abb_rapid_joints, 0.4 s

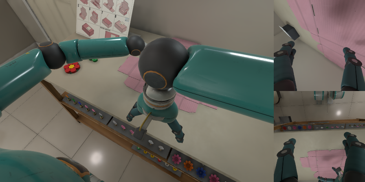R joints 128 67 -75 132 111 -87 3, 353 -110 941, 0 0 -100, 0 100 0, 126, tips 0 -75 146, 12 74 147, -12 74 147. L joints 98 39 -65 77 68 -39 -30, 697 -66 847, 50 -60 -62, 21 78 -59, 126, tips 0 75 145, 12 -74 147, -12 -74 147. Torso joints 373. Base. Camera 206 -155 1320, 49 31 -81, 48 -87 -4
T_ROB_R: MoveAbsJ [127.6,67.2,-74.9,132.2,110.7,-87.0,3.2], vmax, fine, tool0;
T_ROB_R: g_MoveTo 126.1;
T_ROB_R: Set_thumb [0.0,-74.9,145.6];
T_ROB_R: Set_index [11.5,73.6,146.7];
T_ROB_R: Set_middle [-11.5,73.6,146.7];
T_ROB_L: MoveAbsJ [97.9,39.1,-64.7,77.0,67.9,-39.2,-29.5], vmax, fine, tool0;
T_ROB_L: g_MoveTo 126.1;
T_ROB_L: Set_thumb [0.0,75.1,145.4];
T_ROB_L: Set_index [11.5,-74.0,146.6];
T_ROB_L: Set_middle [-11.5,-74.0,146.6];
Set_torso [373.0];
Set_base [0.0,0.0,0.0];

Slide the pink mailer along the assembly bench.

T_ROB_R: MoveAbsJ [127.5,67.2,-75.0,132.2,110.6,-86.9,3.1], vmax, fine, tool0;
T_ROB_L: MoveAbsJ [107.3,36.6,-71.9,65.5,82.1,-61.2,-36.8], vmax, fine, tool0;
Set_torso [373.8];
Set_base [-0.1,-0.2,0.0];
